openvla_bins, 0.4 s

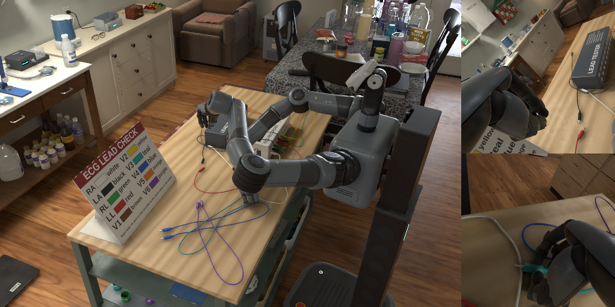R 94 193 1703, 20 75 63, 17 61 -77, 1, tips 17 32 108, 25 56 110, 6 44 75, -13 40 66. L -82 -115 1634, -7 70 71, 42 66 -62, 0, tips 16 -42 122, 24 -52 125, 6 -51 125, -13 -52 121. Base. Camera 1129, 0 -82 -57

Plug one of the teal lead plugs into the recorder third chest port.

128 128 129 128 128 128 0 130 141 121 127 117 119 128 128 126 128 128 126 128 128 128 128 128 128 0 128 128 128 128 128 128 128 128 128 128 128 128 128 128 128
